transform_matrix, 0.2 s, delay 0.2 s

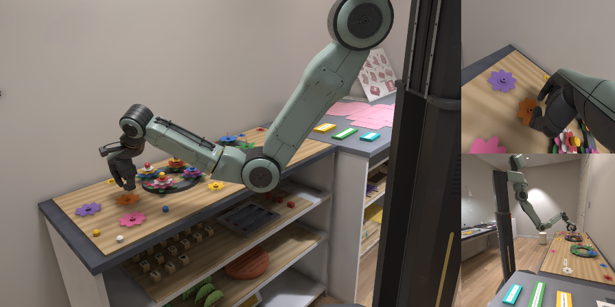R 705 -124 52, 0 -1 -100, 68 -73 0, 7, tips 22 37 128, 24 75 131, 8 52 90, -13 48 80. Base. Camera 324 800 514, 6 -93 -37, -100 -4 -6
matrix: 0.732 0.681 -0.003 0.705 0.681 -0.732 -0.007 -0.124 -0.007 0.003 -1.000 0.052; gripper: 0.007; thumb: 0.022 0.037 0.128; index: 0.024 0.075 0.131; middle: 0.008 0.052 0.090; ring: -0.013 0.048 0.080
base: 0.000 0.000 0.000

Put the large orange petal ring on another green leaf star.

matrix: 0.733 0.681 0.001 0.705 0.681 -0.733 -0.003 -0.125 -0.001 0.002 -1.000 0.047; index: 0.023 0.075 0.131; middle: 0.008 0.052 0.089
